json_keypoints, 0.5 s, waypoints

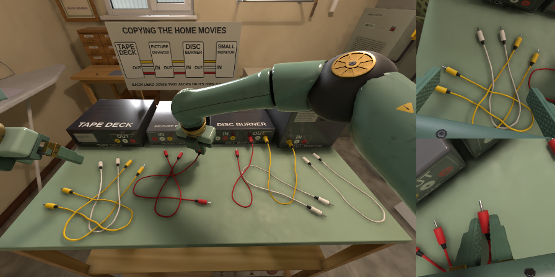R 567 27 57, 23 -10 -97, -37 -93 0, 12. L 426 366 171, 43 -1 -90, -1 -100 1, 110. Base. Head 0 41. Camera 178 0 453, 75 0 -66, 0 -100 0
{"right": {"points": [538.9, 38.3, 173.0, 572.8, 41.5, 56.8, 561.2, 12.0, 57.0]}, "left": {"points": [373.8, 367.0, 278.9, 425.4, 300.9, 171.2, 426.4, 430.9, 170.4]}, "base": [0.0, 0.0, 0.000], "head": [0.000, 0.722]}

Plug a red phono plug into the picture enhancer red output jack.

{"right": {"points": [574.0, 31.6, 162.9, 605.0, 40.6, 46.8, 604.7, 20.6, 46.9]}, "left": {"points": [373.9, 367.1, 278.8, 425.5, 301.0, 171.1, 426.4, 431.0, 170.2]}, "base": [0.2, 0.0, 0.000]}
